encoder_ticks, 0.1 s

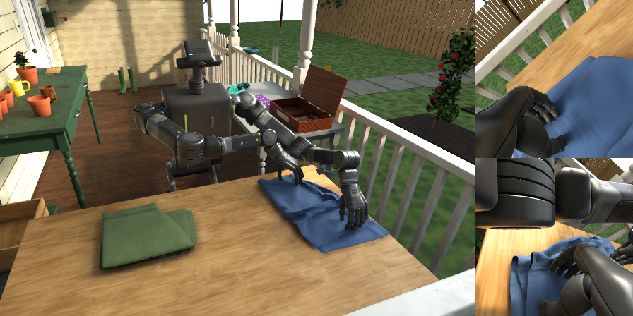R joints 94 -20 -93 78 60 -59 46, 372 311 28, 0 1 -100, 50 86 1, 50, tips 15 14 124, 21 79 125, 4 79 125, -13 79 121, -28 81 110. L joints 60 34 -16 66 44 -76 -8, 670 385 18, 1 -4 -100, -99 14 -2, 30, tips 15 -24 124, 22 -69 125, 4 -69 125, -12 -70 122, -27 -71 109. Torso joints 191. Base. Camera 1336 -247 756, -82 28 -50, 32 95 0
3115,1824,989,2935,2732,1380,2572,50,15,14,124,21,79,125,4,79,125,-13,79,121,-28,81,110,2736,2436,1864,2796,2552,1187,1959,30,15,-24,124,22,-69,125,4,-69,125,-12,-70,122,-27,-71,109,191,0,0,2048

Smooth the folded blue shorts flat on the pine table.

3106,1823,982,2933,2723,1385,2574,50,15,15,124,21,79,125,4,79,125,-13,79,121,-28,81,110,2731,2434,1864,2795,2551,1190,1959,31,16,-24,124,22,-70,125,4,-69,125,-12,-69,122,-27,-71,109,191,0,0,2048
